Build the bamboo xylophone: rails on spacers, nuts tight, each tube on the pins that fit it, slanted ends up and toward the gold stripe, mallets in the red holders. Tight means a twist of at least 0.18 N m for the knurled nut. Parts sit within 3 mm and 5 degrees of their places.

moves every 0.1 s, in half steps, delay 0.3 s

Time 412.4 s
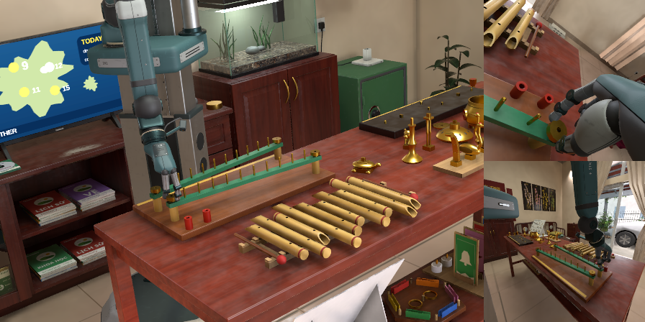C520 R440666646500600500526500404003t502534624i528559625m507545569e422529697

Rt513509497i494491496
Rt512511497i494490497
Rt510512497
Rt506500500i497501500
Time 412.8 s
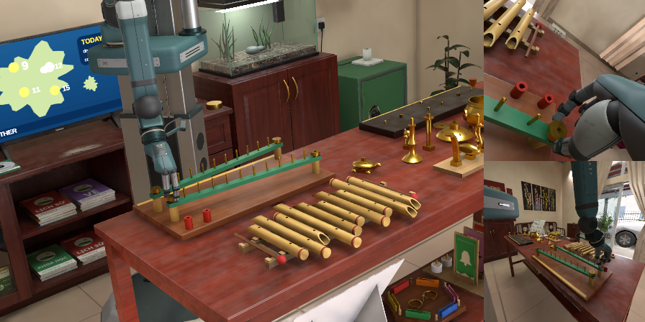C520 R440666646500600500526500404009t508530624i522563625m507545569e422529697

Rt504498500i499502500
Rt503496500i499504500
Rt499497499i500503499
Rt492499499i507501499
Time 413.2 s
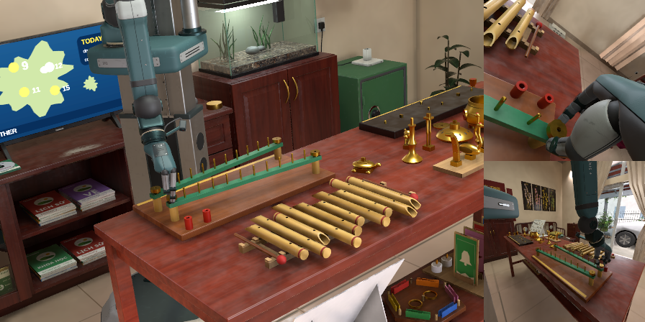C520 R439666646500600500526500404013t515527625i515566626m507545569e422529697

Rt485503500i513497500
Rt484507500i515494500
Rt490509500i510492500
Rt499510499i502491499
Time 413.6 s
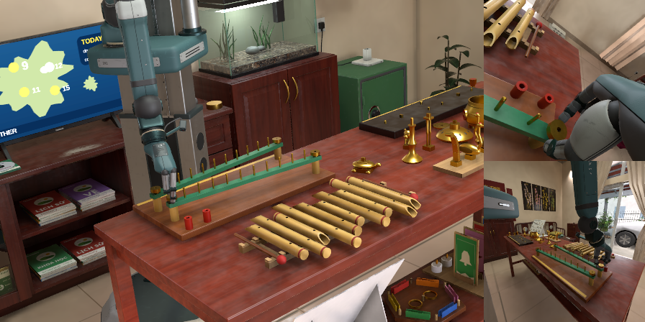C520 R440666646500600500526500404017t514524624i517569625m507545569e422529697

Rt506511499i495489498
Rt509511499i493488497
Rt510507500i494491498
Rt510507499
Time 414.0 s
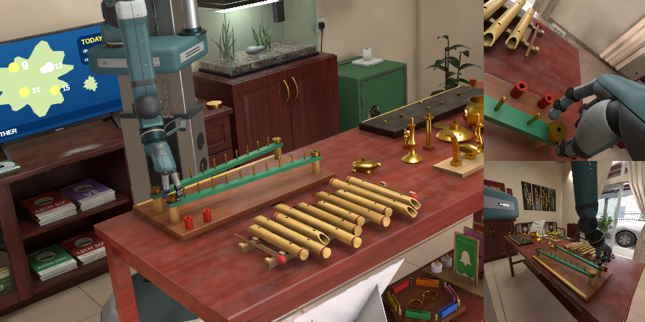C520 R440666646500600500526500404003t500534624i531560625m507545569e422529697

Rt510507499i494492497
Rt511507498i493492496
Rt512508498i493492496
Rt513509497i493491496
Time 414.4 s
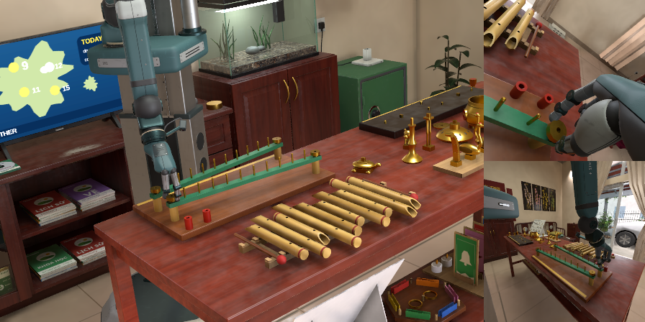C520 R440666646500600500526500404004t503533624i528560626m507545569e422529697

Rt513511496i494490496
Rt512512496
hold
Rt504499500i498501500
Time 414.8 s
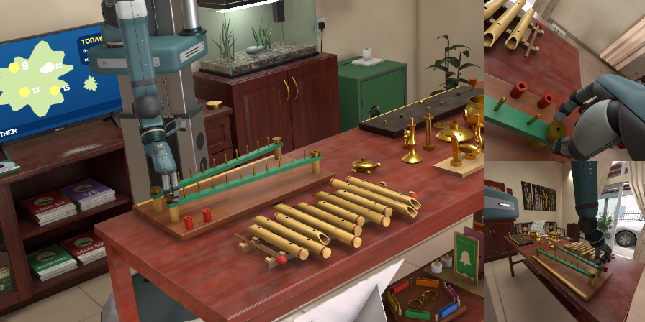C520 R440666646500600500526500404010t509529624i520565626m507545569e422529697

Rt502496500i499504500
Rt501496500i499504500
Rt495497500i504502500
Rt488501500i511499500
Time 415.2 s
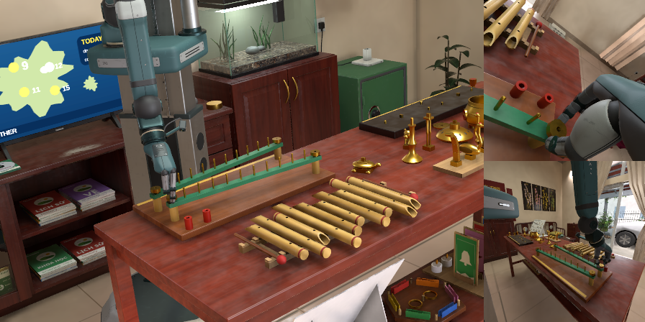C520 R439666646500600500526500404012t516528624i515566625m507545569e422529697

Rt484505500i515494500
Rt486508500i513493500
Rt495509499i505492499
Rt503511499i497490498
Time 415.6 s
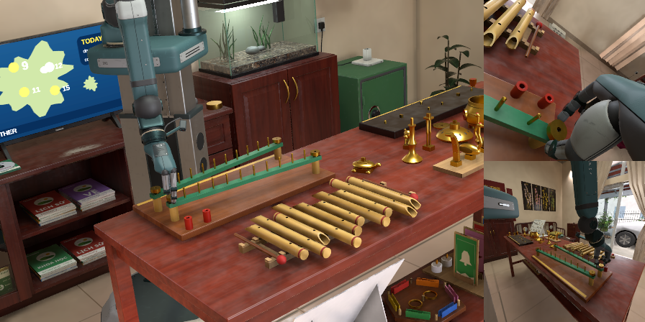C520 R440666646500600500526500404017t511524624i520569625m507545569e422529697

Rt509512499i493488497
Rt510507500
Rt510506499i495492497
Rt510506499i495492497
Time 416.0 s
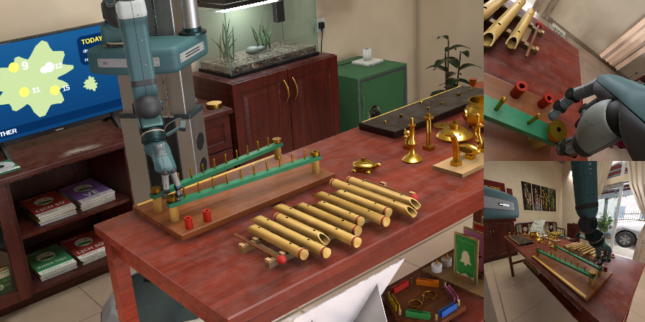C520 R440666646500600500526500404002t501535624i530559625m507545569e422529697

Rt511507498i494492497
Rt511507497i493492496
Rt512508497i493492496
Rt512510497i494491496
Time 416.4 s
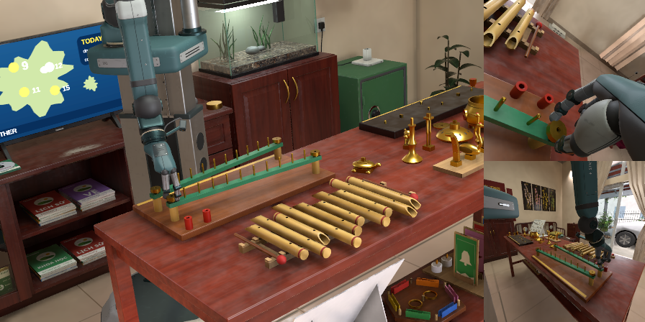C520 R440666646500600500526500404004t504533624i527560625m507545569e422529697

Rt511511497i495490497
hold
Rt504500499i497501500
R500500500t503497499i499503500
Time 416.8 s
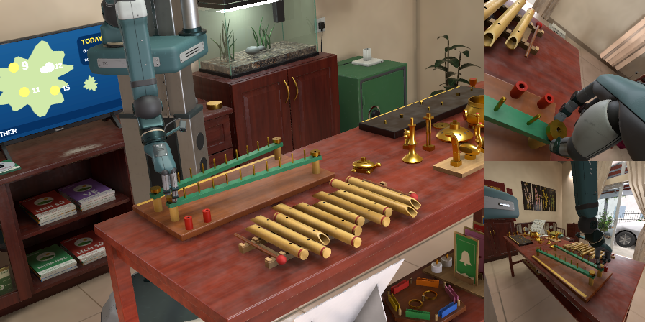C520 R440666646500600500526500404010t511529624i519564625m507545569e422529697

Rt502495500i499505500
Rt498497500i501503500
Rt491499500i508501500
Rt485504500i514496500
